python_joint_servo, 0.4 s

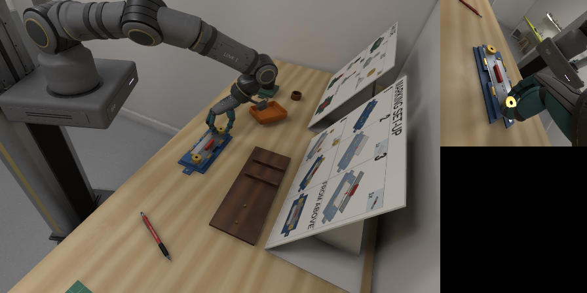R joints 18 73 39 59 -38 98 -172, 484 -16 36, 0 0 -100, -98 -19 0, 22, tips 13 21 104, 18 56 105, 3 56 105. Torso joints 580. Camera 512 -654 539, -3 74 -67, 100 8 4
arm.servo_j([0.316, 1.279, 0.687, 1.021, -0.667, 1.710, -3.003])
arm.gripper.move(0.022)
arm.move_thumb(0.013, 0.021, 0.104)
arm.move_index(0.018, 0.056, 0.105)
arm.move_middle(0.003, 0.056, 0.105)
torso.move(0.580)

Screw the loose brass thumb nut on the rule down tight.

arm.servo_j([0.327, 1.291, 0.688, 0.996, -0.622, 1.712, -2.932])
arm.gripper.move(0.005)
arm.move_thumb(0.013, 0.030, 0.102)
arm.move_index(0.017, 0.050, 0.104)
arm.move_middle(0.003, 0.053, 0.104)
